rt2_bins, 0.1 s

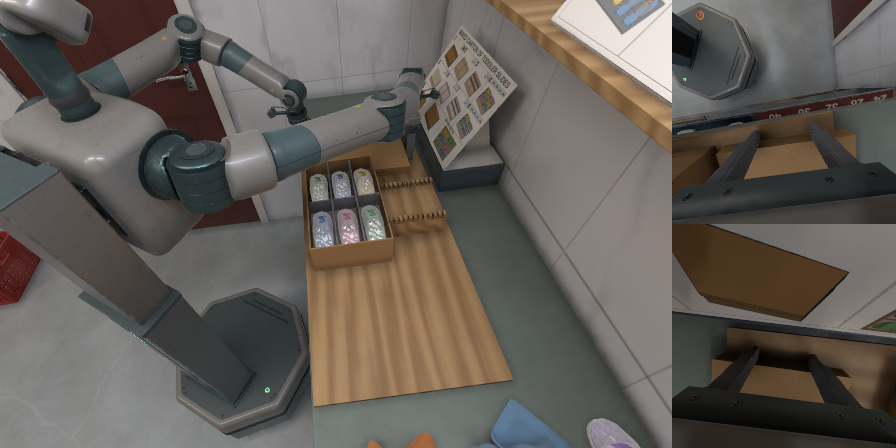R 781 -408 851, 0 -1 -100, -86 -52 0, 90. L 584 -83 851, 0 1 -100, 86 52 0, 90. Base. Camera -208 -696 1631, 54 35 -76, 46 -89 -8

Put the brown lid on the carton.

0 129 129 135 128 128 128 75 129 129 134 128 128 128 76 128 128 128
